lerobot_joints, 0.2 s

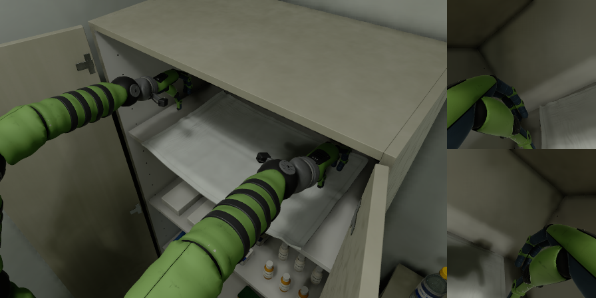R joints -41 20 -36 92 -77 19 75, 773 -253 1333, 50 -9 -86, 84 -17 51, 44, tips 15 11 146, 23 70 144, 6 70 144. L joints -62 35 -76 92 32 7 -18, 773 266 1333, 50 10 -86, -84 -16 -51, 44, tips 15 -11 146, 23 -70 144, 6 -70 144. Torso joints 535. Camera 209 -428 1924, 54 50 -68, 66 -75 -3
{"right_j1.pos": -40.6, "right_j2.pos": 19.5, "right_j3.pos": -36.1, "right_j4.pos": 92.4, "right_j5.pos": -77.3, "right_j6.pos": 19.3, "right_j7.pos": 75.1, "right_grip.pos": 37, "right_thumb_x.pos": 14.7, "right_thumb_y.pos": 11.1, "right_thumb_z.pos": 146.5, "right_index_x.pos": 23.2, "right_index_y.pos": 70.3, "right_index_z.pos": 143.8, "right_middle_x.pos": 6.1, "right_middle_y.pos": 70.2, "right_middle_z.pos": 143.8, "left_j1.pos": -62.5, "left_j2.pos": 34.9, "left_j3.pos": -76.4, "left_j4.pos": 92.4, "left_j5.pos": 32.2, "left_j6.pos": 7.4, "left_j7.pos": -18.3, "left_grip.pos": 37, "left_thumb_x.pos": 14.6, "left_thumb_y.pos": -11.1, "left_thumb_z.pos": 146.5, "left_index_x.pos": 22.9, "left_index_y.pos": -70.2, "left_index_z.pos": 143.9, "left_middle_x.pos": 6.4, "left_middle_y.pos": -70.1, "left_middle_z.pos": 143.9, "t1.pos": 535.0}

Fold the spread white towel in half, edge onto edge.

{"right_j1.pos": -47.5, "right_j2.pos": 9.8, "right_j3.pos": -37.3, "right_j4.pos": 103.8, "right_j5.pos": -84.4, "right_j6.pos": 25.7, "right_j7.pos": 79.8, "right_grip.pos": 38, "right_thumb_x.pos": 14.8, "right_thumb_y.pos": 11.0, "right_thumb_z.pos": 146.5, "right_index_x.pos": 23.2, "right_index_y.pos": 70.0, "right_index_z.pos": 143.7, "right_middle_x.pos": 6.1, "right_middle_y.pos": 70.3, "right_middle_z.pos": 143.7, "left_j1.pos": -78.0, "left_j2.pos": 32.6, "left_j3.pos": -89.4, "left_j4.pos": 103.5, "left_j5.pos": 29.8, "left_j6.pos": 7.4, "left_j7.pos": -17.3, "left_grip.pos": 38, "left_thumb_x.pos": 14.7, "left_thumb_y.pos": -11.1, "left_thumb_z.pos": 146.5, "left_index_x.pos": 22.8, "left_index_y.pos": -70.6, "left_index_z.pos": 143.8, "left_middle_x.pos": 6.4, "left_middle_y.pos": -70.2, "left_middle_z.pos": 143.8, "t1.pos": 535.0}
